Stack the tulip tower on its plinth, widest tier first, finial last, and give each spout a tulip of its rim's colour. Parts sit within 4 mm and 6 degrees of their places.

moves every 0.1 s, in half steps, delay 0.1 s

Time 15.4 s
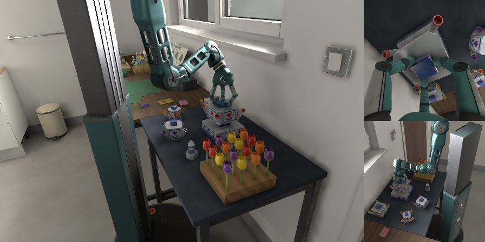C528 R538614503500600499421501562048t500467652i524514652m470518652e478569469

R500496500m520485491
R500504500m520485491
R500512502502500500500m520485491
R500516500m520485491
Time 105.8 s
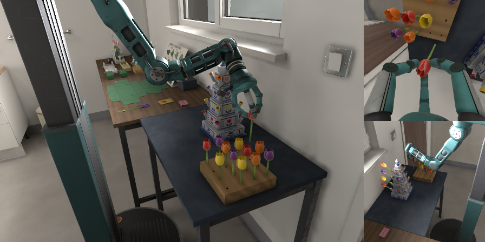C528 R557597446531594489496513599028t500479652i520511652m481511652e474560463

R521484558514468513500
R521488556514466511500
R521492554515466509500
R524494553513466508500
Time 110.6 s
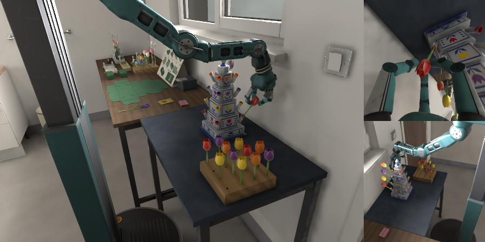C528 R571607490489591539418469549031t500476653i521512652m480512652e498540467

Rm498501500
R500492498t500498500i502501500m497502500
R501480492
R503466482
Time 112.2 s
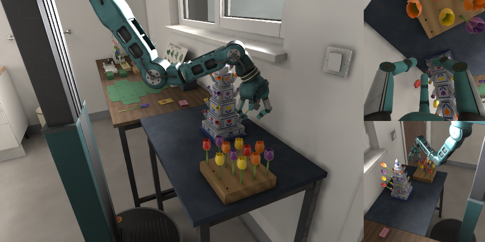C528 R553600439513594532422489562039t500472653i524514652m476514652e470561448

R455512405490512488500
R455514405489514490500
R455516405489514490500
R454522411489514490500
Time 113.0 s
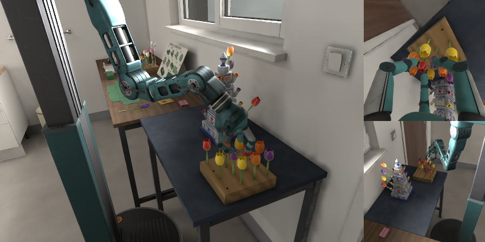C528 R535608401530594515434509575039t500472653i524514652m476514652e454567444

R495506493
hold
hold
hold
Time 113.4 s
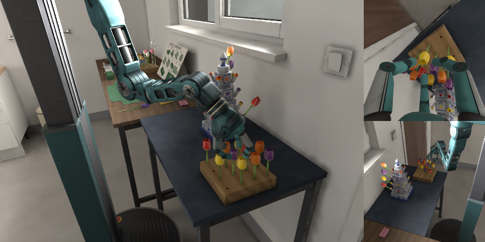C528 R535609399531594514436511576039t500472653i524514652m476514652e453567444

R504512501
R510526502
R513536504
R513538506t500503500i499499501m502499500
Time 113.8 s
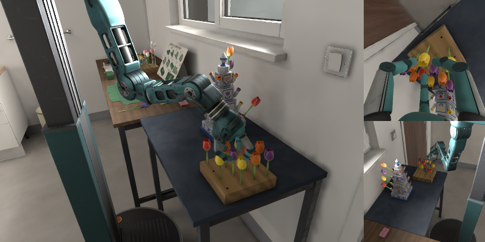C528 R536613400531594514436510576039t500472653i524514652m476514652e454566444

R511534506t500505500i497498501m504498500
R508524503t500505500
R504512503t500505500i495497500m504498500
Rt500505500i495497500m504498500
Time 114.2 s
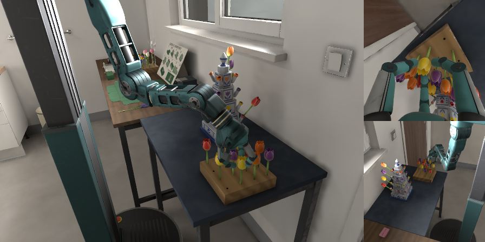C528 R538620401531594514436510576032t500477653i521512653m479512652e455566444

R500500500t500505500i495497500m504498500
Rt500500499i499500499m504498500
Rt500502499i497498499m501499500
Rt500504498i495497497m503498498
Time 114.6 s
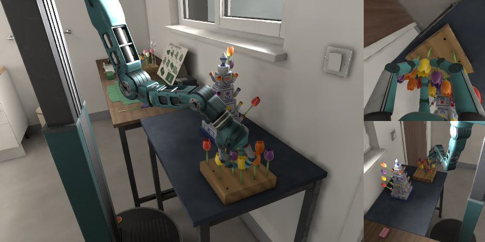C528 R538620401531594514436510576027t500479653i520511654m481511653e455566444

R500500498m502499499
Ri495497498
R502500498m502499499
hold
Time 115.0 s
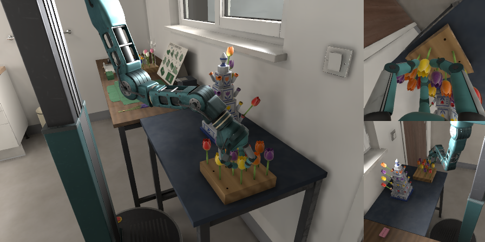C528 R538620401531594514436510576026t500479653i519511653m482510652e455566444

hold
hold
R500486500
R500466500
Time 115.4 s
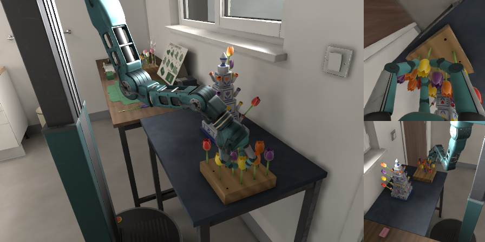C528 R538620400531594514436510576026t500480653i519511653m482510652e455566444

R500438500
R500414500500498502500
R506396501499492506500
R512392504498486512500
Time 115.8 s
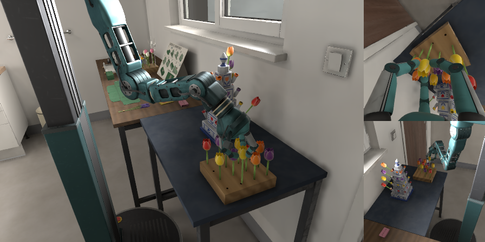C528 R538604400530594514435510575025t500480652i519511653m482511652e458565442

R520396515499480516500
R529404533501478516500
R537426557505478517500
R541450580510480516500
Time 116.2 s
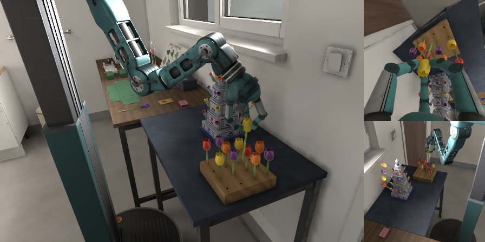C528 R542585404520597516425504566025t500480652i519511653m482511652e468560438

R543472594512484512500
R542488600512486510500
R542496602512486510500
R542500602511488510500
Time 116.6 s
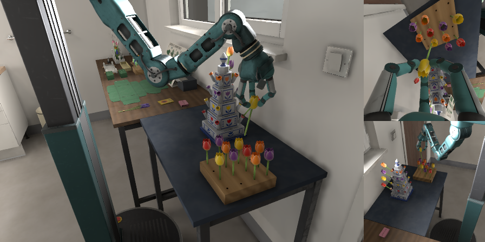C528 R551577424507596525417492556025t500480652i518511653m482511652e480554440

R542502602511488510500
R542504602511488510500i497498499m503498499
R539504604511490510500
R537504604511490510500
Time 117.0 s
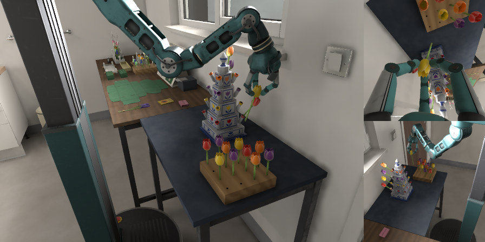C528 R561578450495594534413479545025t500480652i519511653m482510652e491548450

R537504604511490510500
R535506603511490510500
R534506601511490510500
R531506596509490508500
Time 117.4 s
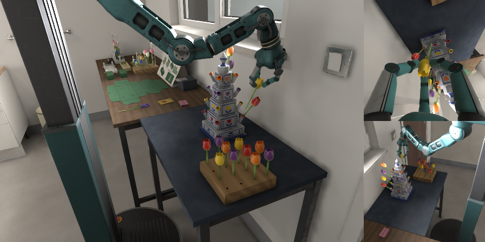C528 R568579470486591539412470537025t500480652i519511653m482510652e498541456

R523504579507492505500
R515502555505496505500
R508500528
hold
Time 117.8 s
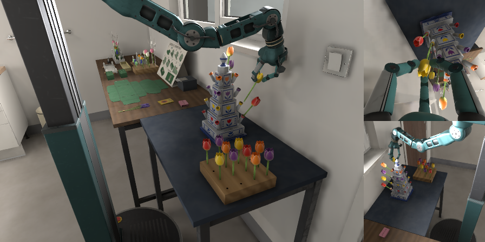C528 R573580487478587543412463530025t500480652i519511653m482510652e505532464

hold
hold
hold
hold
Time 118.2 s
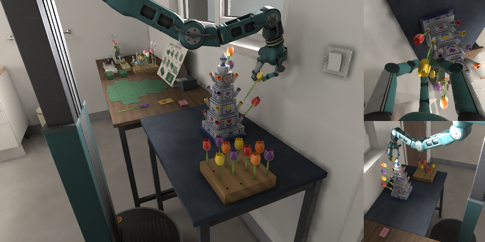C528 R573580488478587544412463530025t500480652i519511653m482510652e505531464

R495508503499498504500
R491518507501498506500
R489526506
R485532506500500502500
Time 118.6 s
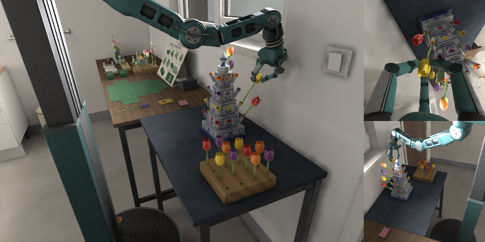C528 R572582489475586544413460529025t500480652i519511653m482510652e505532464

R485532508
R485530508
R491526505501500504500
R498522502503500507500
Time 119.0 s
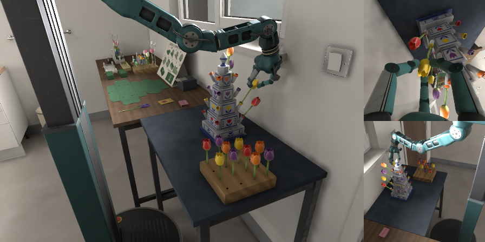C528 R569589491474586544414459529025t500480652i519511653m482510652e503534465

hold
hold
R500500500500500500500
hold
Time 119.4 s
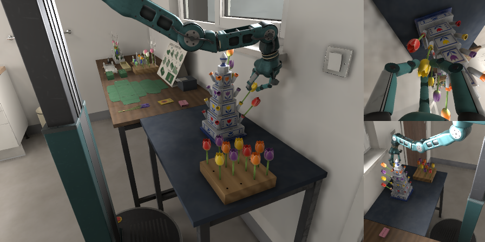C528 R569591491472585545415457529025t500480652i519511653m482510652e504533465

hold
hold
hold
Rt500501499i498499499m501499499
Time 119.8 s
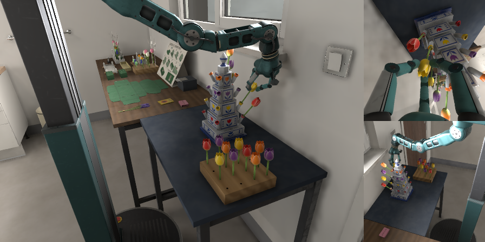C528 R569591491472585545415457529025t500480652i519511653m482510652e504533465

Rt500501500i499500500m501500500
Rt500499500i501501500m499501500
Rt500498500i502501500m498501500
Rt500497500i502501500m498501500
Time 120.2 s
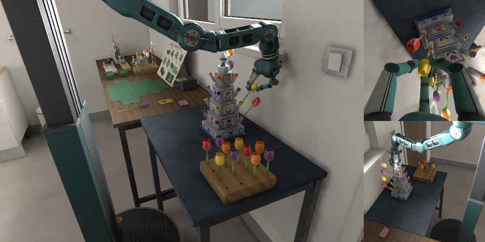C528 R569591491472585545415457529026t500479653i519511653m482511652e504533465

Ri502501500m498501500
Rt500498500
hold
R501492496t500496500i503502500m496502500
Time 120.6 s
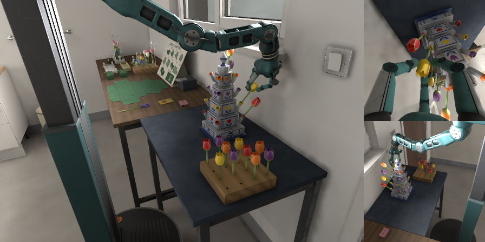C528 R569591491472585545415457529031t500476653i521512653m480512652e504533465

R506482491
R510466479
R514450466500502500500
R509456449496508499500i500500499
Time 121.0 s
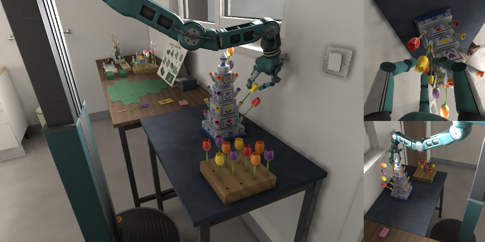C528 R570587489472585545415457529038t500473653i524514653m476514652e505532464

R498476429488516496500
R486500415485524495500
R481516408483530493500
R479524405481530493500
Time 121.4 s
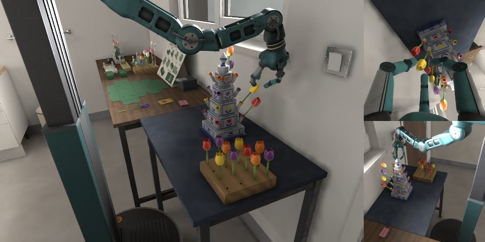C528 R570582474480589541418462542039t500473653i524514652m476514652e502536458

R479530405481530493500
R481534406481532493500
R481536406481530493500
R483538406481530491500
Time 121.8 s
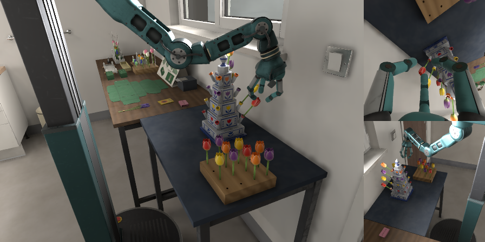C528 R566589450496595530430475568039t500473653i524514652m476514652e491547451

R483540406479530490500
R485542408479530490500
R489546411479530490500
R490548413479528490500
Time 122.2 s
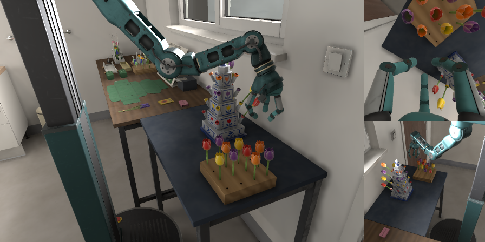C528 R562598429508598516447491584039t500473653i524514652m476514652e485552448

R491548419479526490500
R494542436481520491500
R495530459487514494500
R497516479493508495500
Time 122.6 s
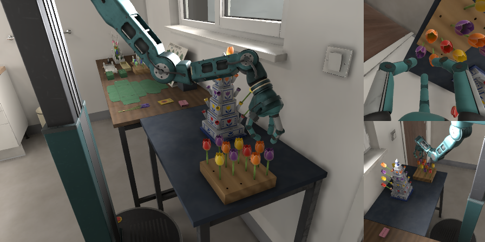C528 R561607413515599501461505592039t500473653i524514652m476514652e482554446

R499506492
hold
hold
R502512500
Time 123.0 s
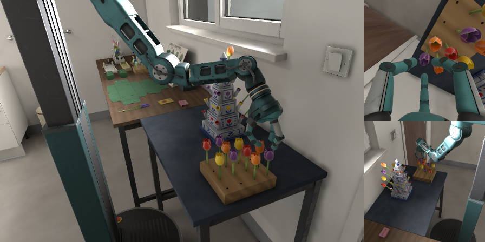C528 R561609410517598498465509593039t500473653i524514652m476514652e481555446

R504526501
R506534501
R506536501t500503500i498499500m502499500
R506530501t500505500i496498500m504498500
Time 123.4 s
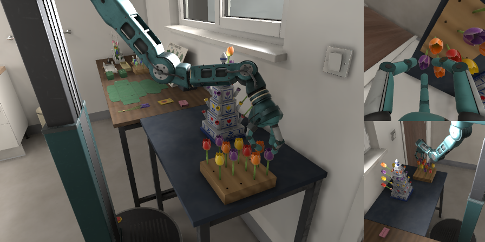C528 R562614410517598497464509593039t500473653i524514652m476514652e482554446

R504522501t500505500
R502512500t500505500i496498500m504498500
Rt500505500i496498500m504497500
Rt500505500i496498500m504498500
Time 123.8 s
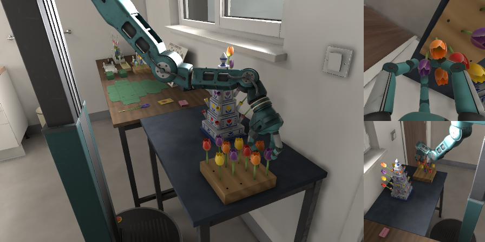C528 R562619410517598498464509593030t500478653i520512652m479512652e483553446

Rt500501500i499500500m501500500
R500498500t500502498i497498498m503498498
R500488500
R500470500
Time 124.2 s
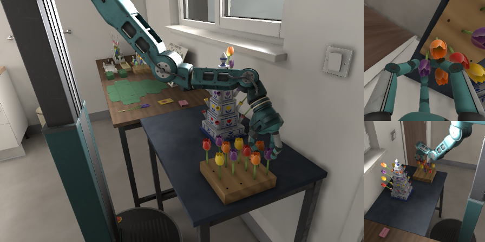C528 R562619410517598497464509593027t500480653i519511652m481511653e483553446

R500446500i498499499
R502426502500498502500
R515418517502494502500
R531422534506490501500
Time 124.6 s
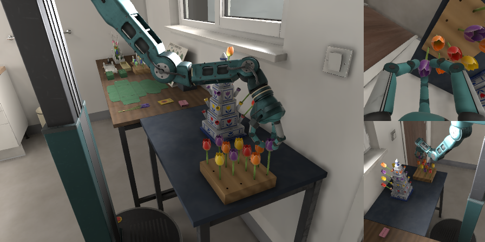C528 R563608410517598497464509593026t500480652i519511652m481511652e483553446

R535432555510486504500
R531438572513482508500
R520442586514482513500
R509448591513482516500
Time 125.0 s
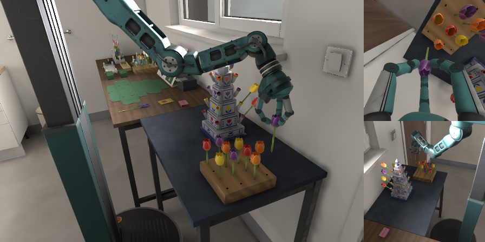C528 R570591424513599507453500588026t500480652i519511652m481511652e492547449

R503452594512480516500
R503452594512482516500
R503454594512482516500
R503456594512482516500
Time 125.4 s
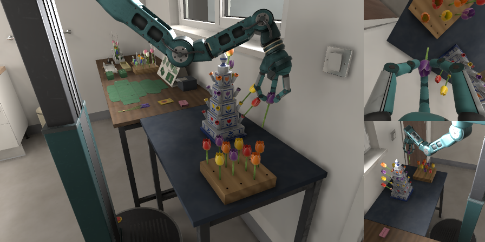C528 R570581443501599515443488581026t500480652i519511652m481511652e497542454

R502456596510482516500
R502456598510482516500
R502458598510484516500
R502460598508484515500
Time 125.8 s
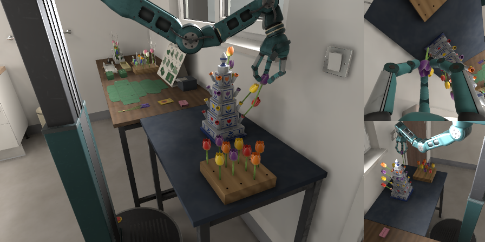C528 R570572464486597522435475571026t500480652i519511652m481511652e504533462

R503466592508484513500
R502474584506486511500
R502484563505492507500
R502492539503496505500
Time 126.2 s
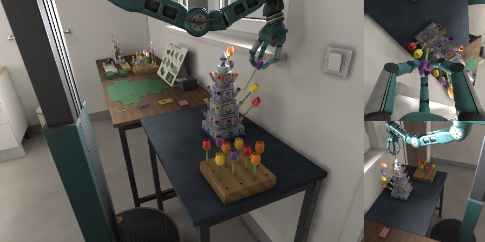C528 R571564486473593524430464561026t500480652i519511652m481511652e511519473

R501496516
R499498504502500500500
hold
R500500498
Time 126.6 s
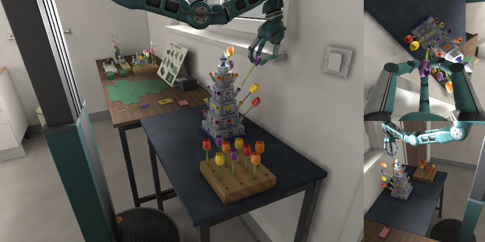C528 R571563490471592525430462560026t500480652i519511652m481511652e511517474

R500502500
R496508501498498502500
R491518503497498504500
R487526506
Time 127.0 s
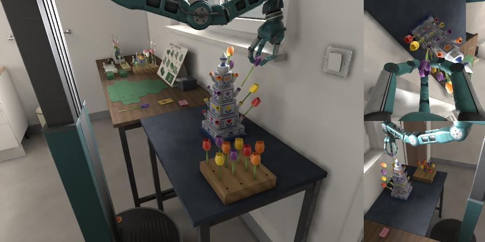C528 R570564490470592524430461560026t500480652i519511652m481511652e511518474

R485532506
R485532506
R487530506
R493524505501500504500
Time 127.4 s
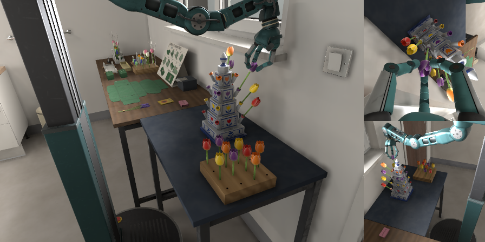C528 R567570491469592524430461560026t500480652i519511652m481511652e509522475

R498520502503500507500
R500510500
hold
R500500500
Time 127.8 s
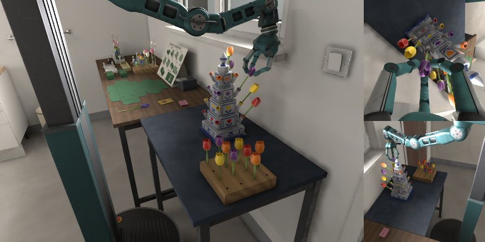C528 R566574492467591525431458559026t500480652i519511652m481511652e509522474

hold
hold
Rt500501500m501499500
Ri499500500m501500500
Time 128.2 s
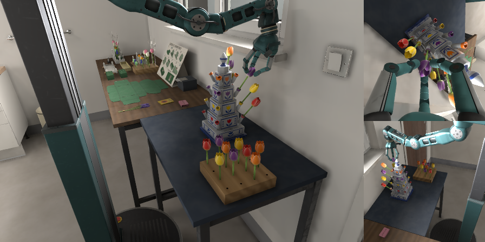C528 R566574492467591525431458559026t500480652i519511652m481511652e509522474

Rt500499500i501500500m499500500
Rt500498500i502501500m499501500
Rt500498500i502501500m498501500
Rt500497500i503502500m497502500
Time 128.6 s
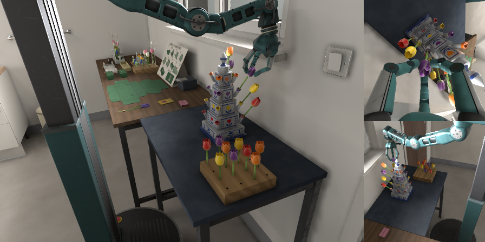C528 R566574492467591525431458559029t500478652i520512652m480511652e509522474

Rt500497500i502501500m498501500
Rt500497500
R500496498t500496500i502501500m498501500
R505486497
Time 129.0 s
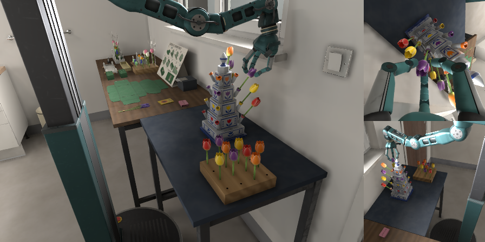C528 R566574492467591525431458559034t500475652i522513652m478513652e509522474

R510472491m498501500
R513456482
R513452470
R503472448498500500500
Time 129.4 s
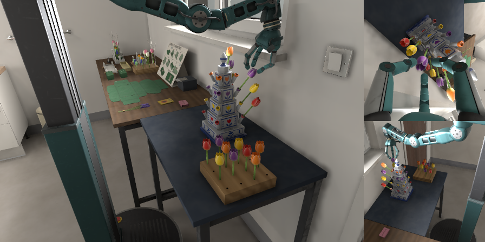C528 R568567489467591525431458559039t500472652i524514652m476514652e512518472

R490500425494500497500
R483526410493502493500
R481540406493504491500
R481550406494504489500
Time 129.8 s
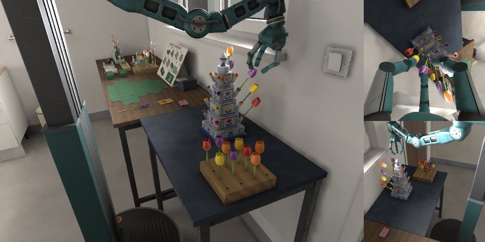C528 R566569472471593522430463561039t500472652i524514652m476514652e507529464

R481554406492504488500
R479556407492504488500
R479556409492504488500
R479556409490506488500
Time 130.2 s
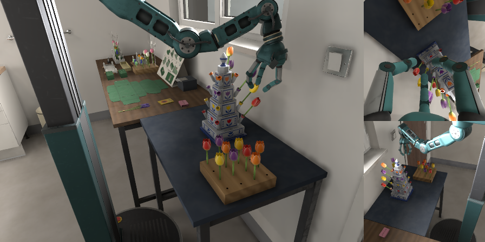C528 R562581451480596518429473565039t500472652i524514652m476514652e497541455

R479554407490506488500
R477556409490504488500
R477556409489506490500
R477556409488506490500
